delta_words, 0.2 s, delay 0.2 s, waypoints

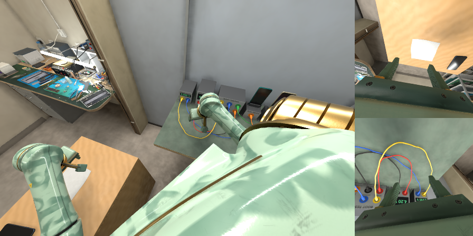R 111 517 407, -7 91 40, -98 1 -19, 75. L -458 517 148, -38 91 15, -36 1 -93, 75. Base. Head -40 52. Camera 661, 0 78 62, 100 0 0

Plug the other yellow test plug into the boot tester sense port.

R left 7 near 4 ccw 1 L down 1 tipaway 0 B500500500
